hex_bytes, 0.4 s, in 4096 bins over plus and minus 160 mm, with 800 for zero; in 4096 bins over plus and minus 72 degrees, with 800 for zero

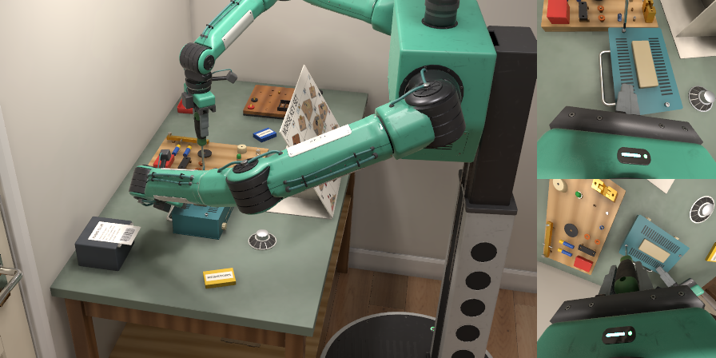R -184 1019 1787, 0 100 0, 45 0 -89, 33. L -231 1164 1647, 33 70 63, 89 1 -46, 0. Base. Camera 1245, 0 55 83, 100 0 0

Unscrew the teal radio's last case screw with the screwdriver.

80A7F38008037F9D8ECA3800800800800800800FEE800800800
